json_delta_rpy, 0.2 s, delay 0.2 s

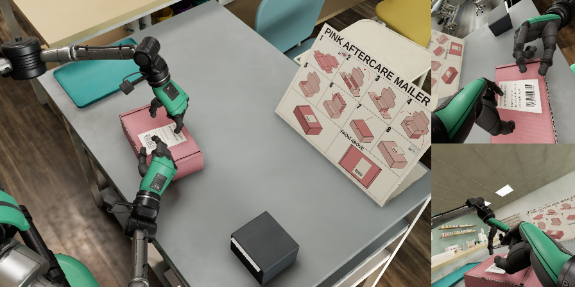R 481 -55 944, 34 93 -17, 75 -16 64, 15, tips 15 25 124, 15 68 125, 6 43 74, -10 40 66, -21 39 59. L 568 9 916, -11 27 -96, -36 89 29, 42, tips 15 -8 124, 15 -85 125, 6 -44 74, -10 -40 66, -21 -39 60. Base. Camera 160 -769 1895, 38 50 -78, 80 -60 0

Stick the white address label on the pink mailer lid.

{"right": {"position": {"x": -2.5, "y": -50.1, "z": 24.4}, "rotation": {"roll": 0.1, "pitch": -0.2, "yaw": 0.1}}, "left": {"grip": 0.48}}
